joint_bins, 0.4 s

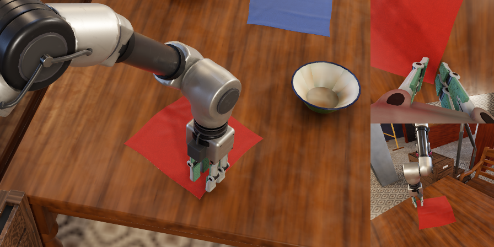R joints -54 53 83 0 44 -7, 698 414 789, 0 0 -100, 87 -49 0, 28. Camera 797 -333 1789, -13 65 -75, 98 20 1

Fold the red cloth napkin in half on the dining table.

128 131 128 128 125 128 65
